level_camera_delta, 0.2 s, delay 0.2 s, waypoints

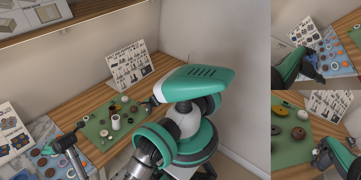R 91 1017 959, 1 100 0, -19 0 98, 9, tips 18 29 106, 18 64 107, 6 43 71, -10 40 63, -21 40 57. L -334 798 481, 0 100 0, 88 0 -47, 96, tips 15 12 123, 21 -106 124, 4 -106 125, -13 -107 122, -28 -104 102. Base. Camera 1037, 0 65 76, 100 0 0

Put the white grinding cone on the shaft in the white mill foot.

R500498500500501501491t500507498i501492497m500500493r500501494l500501495 L499500500500500499500 B500501500
